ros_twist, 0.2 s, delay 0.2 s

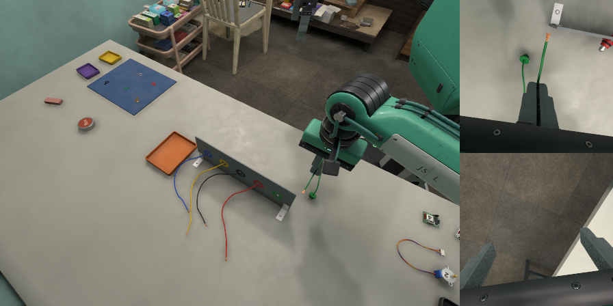R 548 -97 225, 0 0 -100, 0 100 0, 110. L 539 343 120, 0 0 -100, 83 -55 0, 2. Camera 728 624 589, 3 -56 -82, -100 -3 -1

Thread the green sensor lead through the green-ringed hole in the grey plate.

right_twist: {linear: {x: 0.000, y: 0.000, z: 0.000}, angular: {x: 0.00, y: 0.00, z: 0.00}}
right_gripper: {position: 0.110}
left_twist: {linear: {x: 0.053, y: -0.038, z: -0.086}, angular: {x: 0.00, y: 0.00, z: 0.00}}
left_gripper: {position: 0.000}
